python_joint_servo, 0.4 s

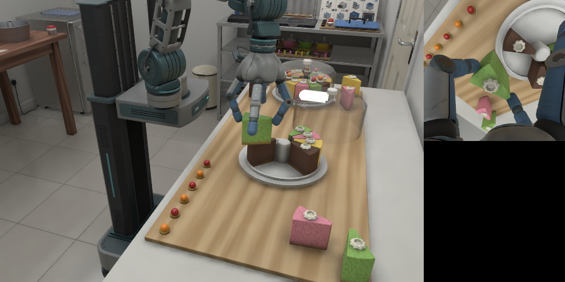R joints 69 -48 12 92 19 72 -45, 464 -341 192, 2 -12 -99, 99 11 1, 70, tips 0 -45 158, 120 0 142, 0 44 157, -116 0 145. Torso joints 585. Base. Camera 619 -1132 574, -28 82 -49, 95 33 0
arm.servo_j([1.211, -0.844, 0.213, 1.603, 0.324, 1.250, -0.788])
arm.gripper.move(0.070)
arm.move_thumb(0.000, -0.045, 0.158)
arm.move_index(0.120, 0.000, 0.142)
arm.move_middle(0.000, 0.044, 0.157)
arm.move_ring(-0.116, 0.000, 0.145)
torso.move(0.585)
base.move(0.000, 0.000, 0.000)

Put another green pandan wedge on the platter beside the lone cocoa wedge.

arm.servo_j([1.178, -1.041, 0.056, 1.843, 0.299, 1.210, -0.424])
arm.gripper.move(0.055)
arm.move_thumb(0.000, -0.043, 0.157)
arm.move_index(0.119, 0.000, 0.143)
arm.move_middle(0.000, 0.042, 0.157)
torso.move(0.586)
